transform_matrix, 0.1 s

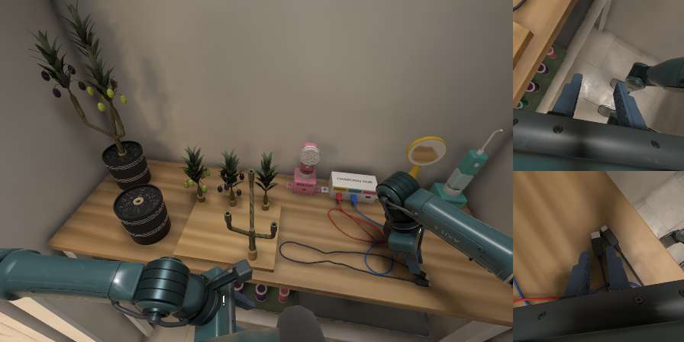R 449 -310 34, -23 -45 -87, -89 45 0, 21. L 271 49 55, 13 -53 -84, -97 -25 0, 42. Base. Head 8 42. Camera 112 12 580, 73 11 -67, 14 -99 0
right matrix: -0.387 -0.894 -0.226 0.449 -0.775 0.448 -0.445 -0.310 0.499 0.003 -0.866 0.034; gripper: 0.021
left matrix: 0.211 -0.968 0.133 0.271 -0.808 -0.250 -0.533 0.049 0.550 0.005 -0.835 0.055; gripper: 0.042
base: 0.000 0.000 0.000
head: 0.143 0.735

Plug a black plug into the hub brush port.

right matrix: -0.387 -0.894 -0.225 0.448 -0.773 0.448 -0.449 -0.310 0.502 0.000 -0.865 0.031
left matrix: 0.211 -0.968 0.134 0.271 -0.808 -0.250 -0.533 0.049 0.550 0.005 -0.835 0.055
